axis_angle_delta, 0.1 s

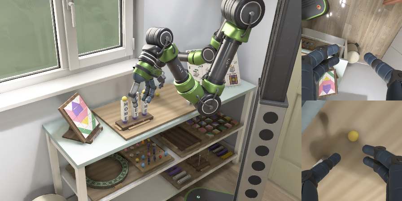R 541 -433 110, -4 -16 -99, -97 -21 8, 38, tips 0 -28 146, 12 26 146, -12 27 147. L 386 449 498, 6 4 -100, 39 92 6, 43, tips 0 30 146, 12 -30 146, -12 -29 146. Base. Camera 104 1421 1075, 21 -84 -49, -96 -26 3

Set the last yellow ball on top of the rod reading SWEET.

right position: -0.4 -2.7 -2.4; rotation: -0.11 0.14 -0.98 3.3; gripper: 3.8; thumb: 0.0 0.0 0.0; index: 0.0 0.0 0.0; middle: 0.0 -0.1 0.0
left position: 0.0 0.0 0.0; gripper: 4.3; thumb: 0.0 0.0 0.0; index: 0.0 0.0 0.0; middle: 0.0 0.1 0.0
base: 0.0 0.0 0.0
